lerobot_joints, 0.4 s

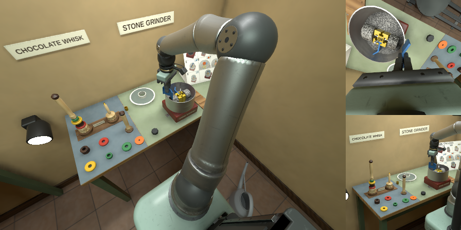R joints 66 24 55 105 -23 62 -30, 475 -178 219, 0 0 -100, -47 88 0, 4. Torso joints 494. Camera -4 108 699, 52 -35 -78, -55 -83 0
{"j1.pos": 65.7, "j2.pos": 24.5, "j3.pos": 54.6, "j4.pos": 105.3, "j5.pos": -22.5, "j6.pos": 61.7, "j7.pos": -30.4, "grip.pos": 4, "t1.pos": 493.5}

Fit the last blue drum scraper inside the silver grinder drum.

{"j1.pos": 71.0, "j2.pos": 23.1, "j3.pos": 48.9, "j4.pos": 101.9, "j5.pos": -19.1, "j6.pos": 63.9, "j7.pos": -21.8, "grip.pos": 0, "t1.pos": 494.7}
